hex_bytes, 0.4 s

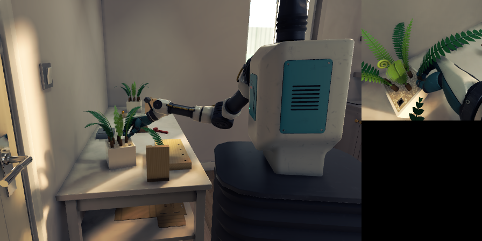R -259 386 1158, -46 71 -53, -76 -1 65, 8, tips 15 35 124, 24 57 125, 6 58 124, -10 43 56, -22 41 51. Base. Camera 1269, 0 26 97, 100 -1 0

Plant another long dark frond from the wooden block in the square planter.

80080B7F9800800800BDF7FC76881180A8A78048018898108027F78277FD7F7820800800800
